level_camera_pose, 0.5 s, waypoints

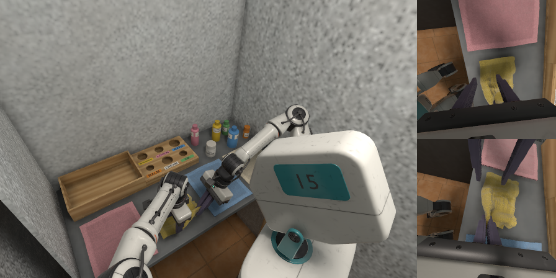R -4 839 522, -44 89 -16, -57 -13 81, 5. L -91 801 451, -8 99 11, -57 -14 81, 57. Base. Camera 1666, 3 66 75, 100 -4 0
R499710381456589484443487581005 L477700363492599511443486581057 B500500500

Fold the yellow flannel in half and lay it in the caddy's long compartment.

R499710380457589484443487581000 L471700357492599511443487581060
